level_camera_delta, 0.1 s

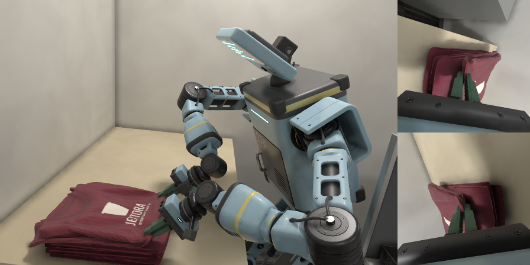R -77 529 891, -77 63 5, 63 78 -5, 6. L -90 531 695, -77 64 5, -63 -77 4, 6. Base. Camera 617, 3 31 95, 100 -9 0

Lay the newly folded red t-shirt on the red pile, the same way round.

R513504499500500500498 L512505498500500500499 B500500500
